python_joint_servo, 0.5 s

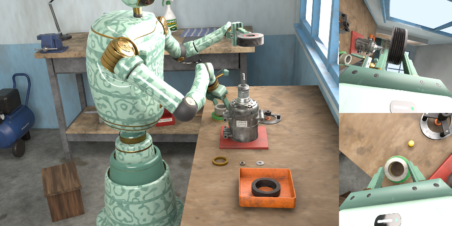R joints 61 10 -80 108 66 -93 -118, 405 106 69, 27 42 -87, 83 -55 -1, 64. L joints 13 50 20 100 155 -81 49, 484 356 314, 48 -88 3, -2 3 100, 39. Torso joints 293. Base. Camera 680 -1615 797, -27 88 -40, 96 26 -7
right.servo_j([1.067, 0.173, -1.390, 1.884, 1.154, -1.616, -2.066])
right.gripper.move(0.064)
left.servo_j([0.224, 0.881, 0.350, 1.737, 2.711, -1.409, 0.859])
left.gripper.move(0.039)
torso.move(0.293)
base.move(0.000, 0.000, 0.000)

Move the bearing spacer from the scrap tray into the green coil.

right.servo_j([1.023, 0.181, -1.416, 1.846, 1.079, -1.545, -2.110])
right.gripper.move(0.052)
left.servo_j([0.224, 0.865, 0.356, 1.738, 2.721, -1.407, 0.849])
left.gripper.move(0.028)
